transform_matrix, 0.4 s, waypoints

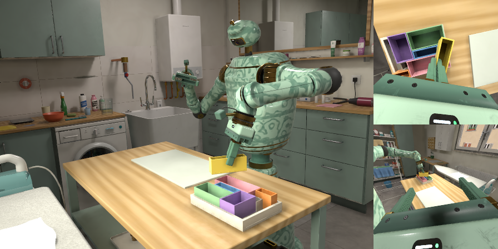R 374 -85 350, 30 95 -7, 92 -27 30, 110. L 432 565 129, 34 -5 -94, -10 -100 2, 2. Base. Camera 796 1390 425, -27 -94 -19, -96 28 -5
right matrix: -0.264 0.916 0.301 0.374 0.154 -0.268 0.951 -0.085 0.952 0.298 -0.070 0.350; gripper: 0.110
left matrix: 0.936 -0.097 0.339 0.432 -0.086 -0.995 -0.048 0.565 0.342 0.016 -0.940 0.129; gripper: 0.002
base: 0.000 0.000 0.000

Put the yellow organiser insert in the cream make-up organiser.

left matrix: 0.883 0.336 0.329 0.426 0.318 -0.942 0.107 0.719 0.345 0.010 -0.938 0.114; gripper: 0.000
